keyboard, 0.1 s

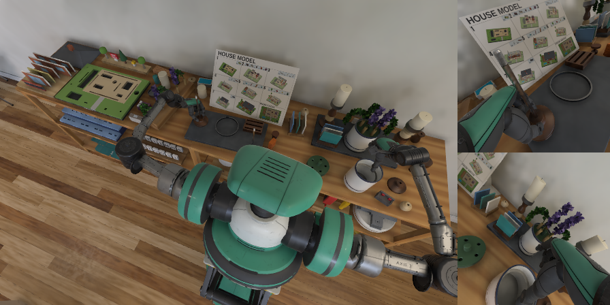R 558 842 449, 0 100 1, 20 -1 98, 72, tips 15 -12 123, 15 105 124, 6 43 75, -10 40 66, -21 39 60. L -173 968 763, 27 94 -23, -66 0 -75, 17, tips 16 -25 124, 16 -67 126, 6 -45 62, -10 -43 56, -22 -41 51. Base. Camera 1815, -2 87 49, 100 2 0

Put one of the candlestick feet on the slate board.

R> d10 f3 s3 j1 x12 thumb 0 4 0 index 0 -5 0 L> r1 x14 thumb 0 7 1 index -1 -7 2
